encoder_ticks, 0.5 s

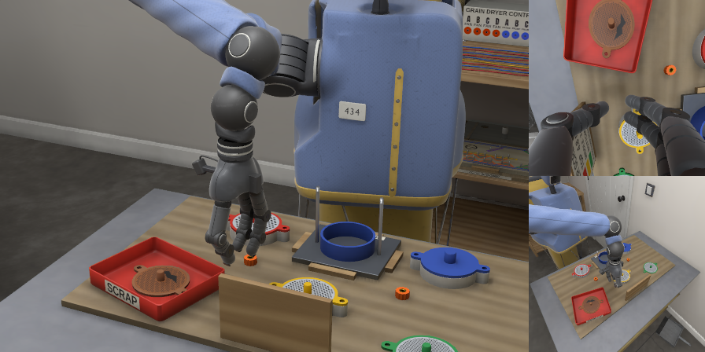R joints 131 30 -126 99 -72 32 -2, 783 -197 132, 0 0 -100, -91 41 0, 25, tips 0 -25 176, 15 23 178, -15 23 178. Torso joints 448. Base. Camera 2094 104 874, -90 -17 -41, -18 98 -1
3543,2385,619,3179,1225,2415,2022,25,0,-25,176,15,23,178,-15,23,178,448,0,0,2048

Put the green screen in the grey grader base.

3513,2259,659,3083,1235,2453,2033,26,0,-25,176,15,23,177,-15,23,178,449,0,0,2048
